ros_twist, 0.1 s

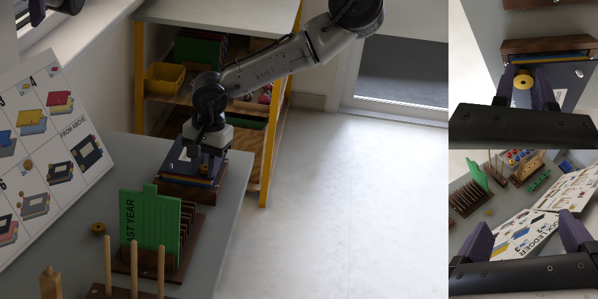R 434 -201 417, 71 42 -57, 68 -61 40, 94. L 319 148 79, 0 0 -100, -26 -97 0, 27. Base. Camera 1425 349 794, -85 -13 -51, -19 98 7

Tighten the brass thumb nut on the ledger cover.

right_twist: {linear: {x: 0.000, y: 0.000, z: 0.000}, angular: {x: 0.00, y: 0.00, z: 0.00}}
right_gripper: {position: 0.094}
left_twist: {linear: {x: 0.005, y: 0.008, z: -0.001}, angular: {x: 0.00, y: 0.00, z: -0.11}}
left_gripper: {position: 0.042}
cmd_vel: {linear: {x: 0.000, y: 0.000}, angular: {z: 0.00}}
